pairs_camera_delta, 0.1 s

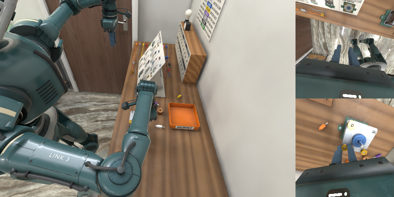R -14 109 678, -6 69 72, -45 -67 59, 18. L -181 -295 768, -6 69 72, -4 72 -70, 23. Base. Camera 687, 7 -69 -72

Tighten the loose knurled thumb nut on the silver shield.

R: position x=-1 y=-1 z=+1 rotation rx=-1.8 ry=+18.8 rz=+20.3 grip=-10 | L: position x=+0 y=+0 z=+0 | base forward=+0 left=+0 turn_left=+0.0
